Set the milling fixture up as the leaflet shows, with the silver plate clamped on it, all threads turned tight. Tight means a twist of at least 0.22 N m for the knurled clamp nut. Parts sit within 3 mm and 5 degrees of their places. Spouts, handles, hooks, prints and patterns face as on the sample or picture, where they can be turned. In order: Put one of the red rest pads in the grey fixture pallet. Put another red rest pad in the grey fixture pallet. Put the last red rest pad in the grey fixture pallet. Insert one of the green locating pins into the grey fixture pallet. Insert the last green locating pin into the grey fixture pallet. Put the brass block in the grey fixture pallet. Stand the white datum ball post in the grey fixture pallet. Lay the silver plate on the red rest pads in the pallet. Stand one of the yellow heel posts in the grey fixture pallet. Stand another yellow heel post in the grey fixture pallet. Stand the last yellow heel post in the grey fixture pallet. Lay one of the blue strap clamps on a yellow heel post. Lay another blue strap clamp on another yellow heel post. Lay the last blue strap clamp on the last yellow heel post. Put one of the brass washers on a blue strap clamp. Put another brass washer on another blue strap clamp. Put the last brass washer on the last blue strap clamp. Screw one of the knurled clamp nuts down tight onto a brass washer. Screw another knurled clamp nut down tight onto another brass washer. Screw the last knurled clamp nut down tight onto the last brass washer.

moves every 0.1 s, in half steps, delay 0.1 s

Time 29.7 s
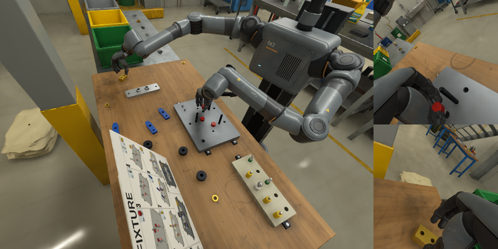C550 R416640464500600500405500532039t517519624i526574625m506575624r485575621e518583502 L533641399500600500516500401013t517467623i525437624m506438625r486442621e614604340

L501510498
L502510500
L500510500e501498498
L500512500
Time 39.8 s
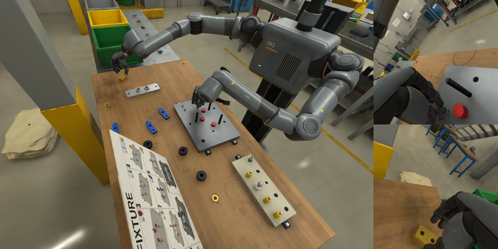C550 R416640464500600500405500532039t517519624i526574625m506575624r485575621e518583502 L527641403482598512494511401000t517462624i524444625m506447625r487452621e612608344

L500508500t501490497i499507498
Lt501489496
Li499507497
hold
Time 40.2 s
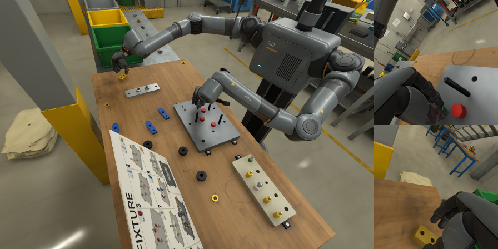C550 R416640464500600500405500532039t517519624i526574625m506575624r485575621e518583503 L527642403482598512494511401000t517462624i524444625m506447625r487452621e612608344

L500510498t501490497
L500516498
L500520500
L500520500
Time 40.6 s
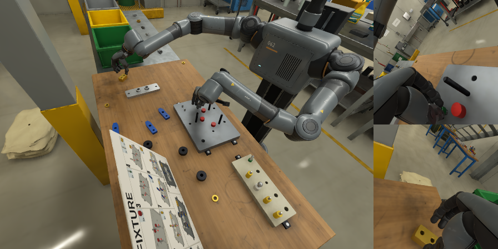C550 R416640464500600500405500532039t517519624i526574625m506575624r485575621e518583503 L527643403482598512494511401000t516462623i524444624m506447625r487452621e613608344

L500520500
L500520500
L502522500
L500528498t502491498i500506499
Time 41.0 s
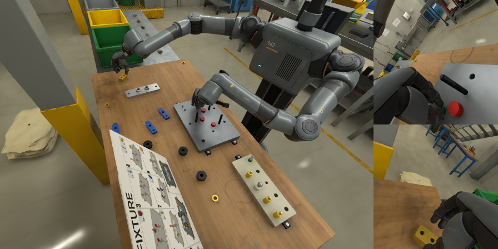C550 R416640464500600500405500532039t517519624i526574625m506575624r485575621e518583503 L527645403482598512494511401000t516462624i524445624m506447625r487452621e613609344

L500532498t502493498i500503500m500503499
L500536498
L496502499500500500500
L498502499499500496500
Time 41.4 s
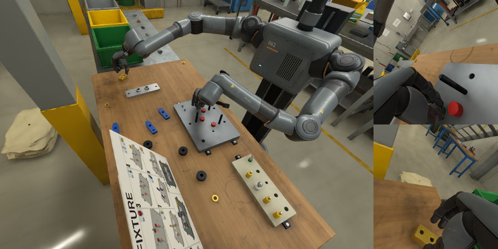C550 R417639464500600500405500532039t517519624i526574625m506575624r485575621e518583502 L527645403481597512494511401000t516462623i524445625m506447625r487452621e613609345

hold
Lt501493498i500504498
L500506500500500500500
hold
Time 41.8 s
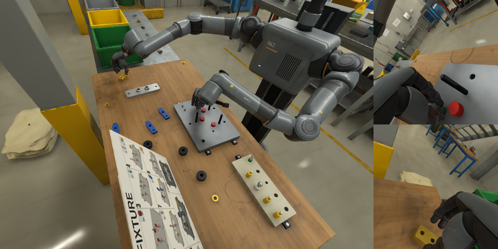C550 R416640464500600500405500532039t517519624i526574625m506575624r485575621e518583503 L527644403482598512494511401000t516462623i524444625m506447625r487452621e613609345

hold
L500504500500500498500t500497499i500502499m500501499
L502502500t500501500i500500501m500499500
Li500499500r500499500
Lt500502500i500498500m500498500r500498500
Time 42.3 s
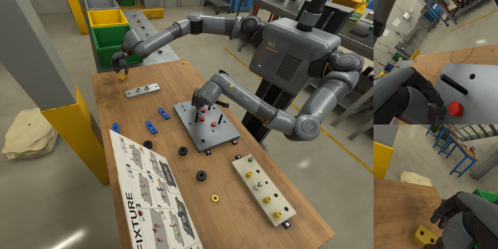C550 R416640464500600500405500532039t517519624i526574625m506575624r485575621e518583503 L527644403482598512494511401001t516462623i524443625m506446625r487452621e613609345

L500496500t500502500i500497500m500498500r500497500
L500484502t500504500i500496500m500496500r500496500
L500470502t501507500i501493500m500491500r499490500
L502464500t501503500i500497500m500494499
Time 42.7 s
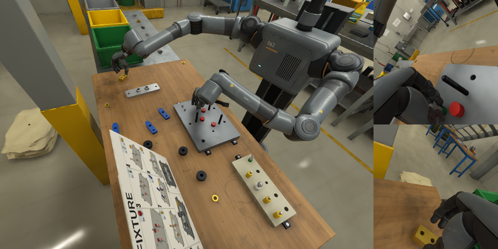C550 R416640464500600500405500532039t517519624i526574625m506575624r485575621e518583503 L527643403483598512494511401007t516465624i525440625m506444626r487449621e612609344

L508454490500496500500t501503500i500497500m500495499r499492500
L519442475498490499500t500502500m500498499r499493500
L534446453497482497500
L551462430499472494500m500499500
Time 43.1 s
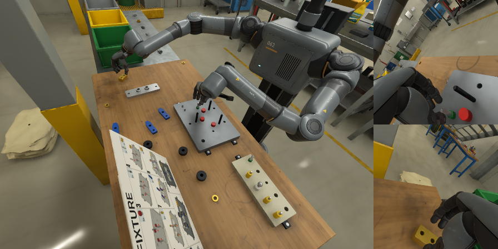C550 R416640464500600500405500532039t517519624i526574625m506575624r485575621e518583503 L528633401483598511498511401016t517469623i525436625m506437624r486439621e614605341

L560480417498466492500
L564492415498464492500e593494451
L563498413498462492500
L562500415498464492500
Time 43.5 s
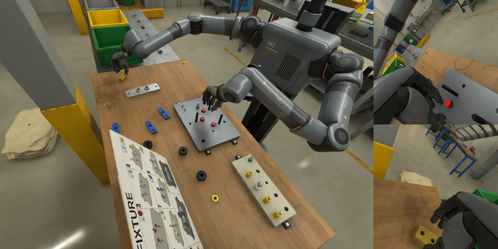C550 R416640464500600500405500532039t517519624i526574625m506575624r485575621e518583502 L541627384485599505522509403018t517471623i525436625m506436624r486435621e631605330

L562500415498464492500
L561500413500464492500
L561500413500464492500
L561500413500464492500
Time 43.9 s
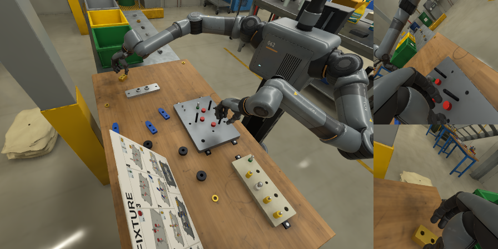C550 R416640464500600500405500532039t517519624i526574625m506575624r485575621e518583502 L555627365490599501549506413018t517471623i525436625m506436624r486435621e652603325

L561502413500464492500
L560504415500464492500
L558510418502464491500
L556520418502466491500
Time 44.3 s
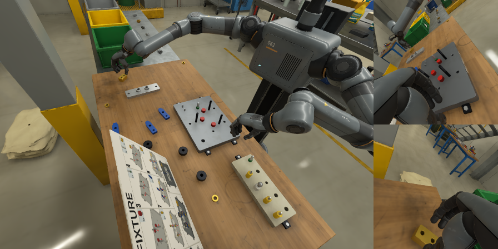C550 R416640464500600500405500532039t517519624i526574625m506575624r485575621e518583502 L568628346495600499571503429018t517471623i525436625m506436624r486435621e672598324

L544528436501474494500e556474511
L527534460501484496500
L512526483
L503512495500498500500
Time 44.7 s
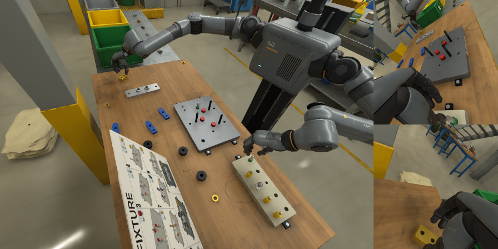C550 R416640464500600500405500532039t517519624i526574625m506575624r485575621e518583502 L578633333500600500583500445018t517471623i525436625m506436624r486435621e684593327

hold
hold
L500504500
L498520500
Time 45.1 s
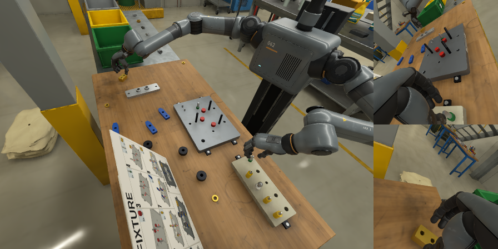C550 R416640464500600500405500532039t517519624i526574625m506575624r485575621e518583503 L578635332500600500584500446018t517471623i525436625m506436624r486435621e685593327

L499536502t500497500i500503500m500502500r500503500
L500544500t500495500i499505500m500505500r500505500
L500542500t500495500i499506500
L500526500t500495500i499506500m500505500r500505500
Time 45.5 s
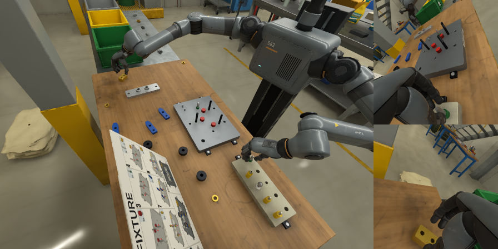C550 R416640464500600500405500532039t517519624i526574625m506575624r485575621e518583503 L578642332500600500584500445012t517468624i525439625m506439624r486439621e685596328

L500510502t500496500i499506500m500505500r500505500
Lt500496500i499506500m500505500r500505500
Lt500501500i500502500m500505500r500505500
Lt500498499i500502499m500503500r500505500
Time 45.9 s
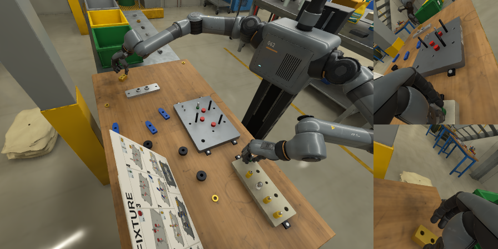C550 R416640464500600500405500532039t517519624i526574625m506575624r485575621e518583503 L578645332500600500584500445004t516465624i524444626m506445625r487444621e685597328

Lt501494498i500504498m500500499r501506500
Lt501489497i499506498m500500499
L500496500t501491498
L500476500
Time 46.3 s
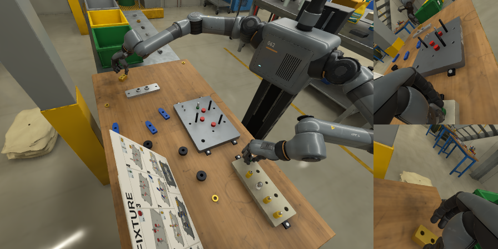C550 R416640464500600500405500532039t517519624i526574625m506575624r485575621e518583503 L578645332500600500584500445002t516464623i524445625m506445624r487451621e685597328

L497456503500498500500m500502499
L484456518500494500500
L466468537500488500500
L448482556500482500500
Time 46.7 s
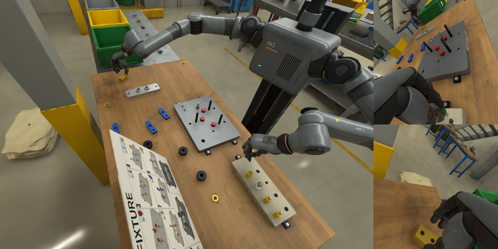C550 R416640464500600500405500532039t517519624i526574625m506575624r485575621e518583502 L576637335500600500586500448002t516463624i524445625m506445625r487451621e684595327

L438492567500478500500
L435498569500478500500
L433498570500478500500t502492497i499507497m500503498
L433500570500476502500t502491497
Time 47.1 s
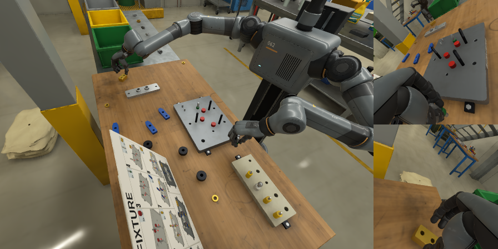C550 R416640464500600500405500532039t517519624i526574625m506575624r485575621e518583503 L562635349501600500593499462002t516463624i524445625m506445624r487451621e673600325

L435500569500476502500t503490497i499508497
L438502567500478502500
L444506559500480502500
L459514545500486500500
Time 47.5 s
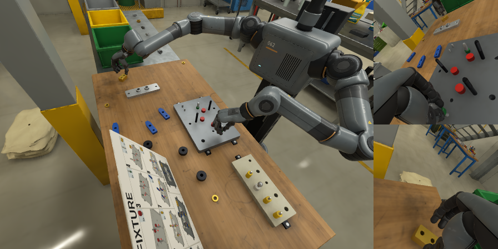C550 R416640464500600500405500532039t517519624i526574625m506575624r485575621e518583503 L548636363500600500598500479001t516463623i524445625m506445624r487451621e656607326

L476516528500492500500
L488510511500496502500
L499504502
hold
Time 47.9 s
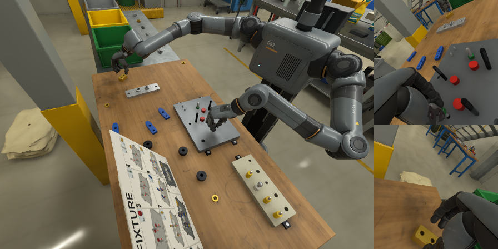C550 R416640464500600500405500532039t517519624i526574625m506575624r485575621e518583503 L543638368500600500599500485001t517463623i524445625m506446623r487451621e647611329

hold
L500500500499500502500
L502504500494500510500
L506508499490500519500
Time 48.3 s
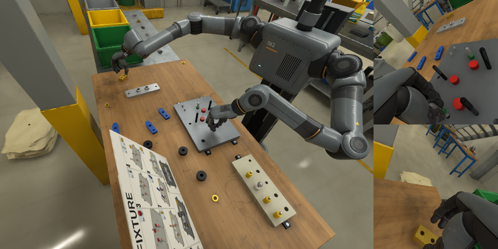C550 R416640464500600500405500532039t517519624i526574625m506575624r485575621e518583503 L543639368498600499599502485001t517463623i524445625m506446623r487451621e648611329

L506510499490500517500
L504510499494500510500
L500512500
L500514500
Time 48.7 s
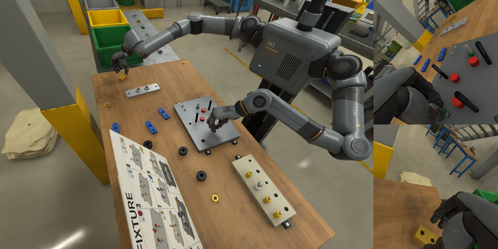C550 R416640464500600500405500532039t517519624i526574625m506575624r485575621e518583502 L544641368488599493598510484001t517463623i524445625m506446623r487451621e653614330

L500512500
L502512500t502491497m500501500
L500510500
hold
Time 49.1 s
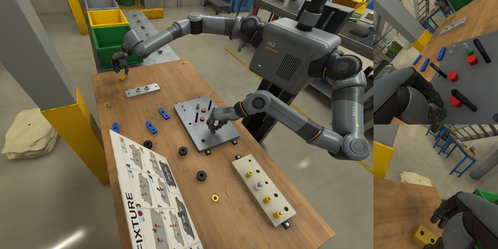C550 R416640464500600500405500532039t517519624i526574625m506575624r485575621e518583502 L544642368488599493598511484001t517463623i524445625m506446623r487451621e653615331

hold
hold
L502512500
L502516500
L502520500
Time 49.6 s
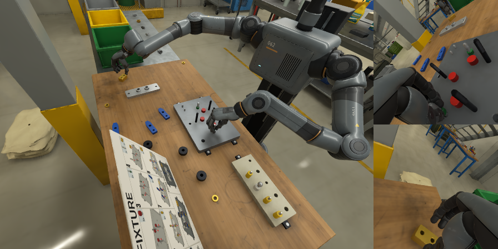C550 R416640464500600500405500532039t517519624i526574625m506575624r485575621e518583503 L544642368488599493598511484001t516463623i524445625m506446623r487451621e653615331

L500522500
L500522498
L501522498
L502524500
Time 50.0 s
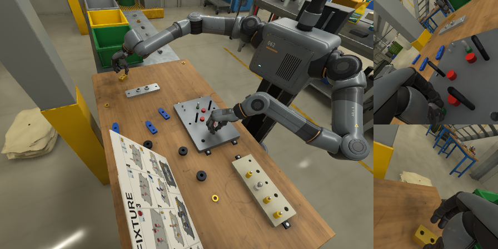C550 R416640464500600500405500532039t517519624i526574625m506575624r485575621e518583502 L544644368488599493598511484001t516463623i524445625m506446623r487451621e654616331

L500528500
L500532498
L500536498t501494499i500505499m500501500
L500542498
